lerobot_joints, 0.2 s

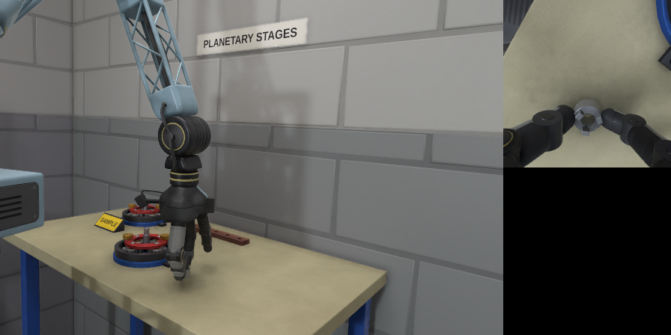R joints -3 38 -34 137 72 23 -108, 450 -200 44, 4 1 -100, 97 22 4, 24, tips 0 -24 175, 30 111 168, 0 23 177, -30 110 169. Torso joints 581. Base. Camera -239 -569 348, 94 31 -11, 32 -95 5
{"j1.pos": -2.7, "j2.pos": 38.4, "j3.pos": -34.4, "j4.pos": 137.2, "j5.pos": 71.9, "j6.pos": 23.1, "j7.pos": -108.1, "grip.pos": 16, "thumb_x.pos": 0.0, "thumb_y.pos": -23.9, "thumb_z.pos": 175.3, "index_x.pos": 30.3, "index_y.pos": 110.7, "index_z.pos": 167.8, "middle_x.pos": 0.0, "middle_y.pos": 23.2, "middle_z.pos": 177.3, "ring_x.pos": -30.3, "ring_y.pos": 110.1, "ring_z.pos": 168.7, "t1.pos": 581.2, "forward.pos": 0.0, "left.pos": 0.0, "turn_left.pos": 0.0}

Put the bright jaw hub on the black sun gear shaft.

{"j1.pos": -7.5, "j2.pos": 34.4, "j3.pos": -34.2, "j4.pos": 137.2, "j5.pos": 62.5, "j6.pos": 22.1, "j7.pos": -90.0, "grip.pos": 6, "thumb_x.pos": 0.0, "thumb_y.pos": -9.4, "thumb_z.pos": 170.4, "index_x.pos": 30.3, "index_y.pos": 102.7, "index_z.pos": 172.8, "middle_x.pos": 0.0, "middle_y.pos": 1.1, "middle_z.pos": 169.2, "ring_x.pos": -30.3, "ring_y.pos": 105.1, "ring_z.pos": 171.7, "t1.pos": 581.9, "forward.pos": 0.0, "left.pos": 0.0, "turn_left.pos": 0.0}
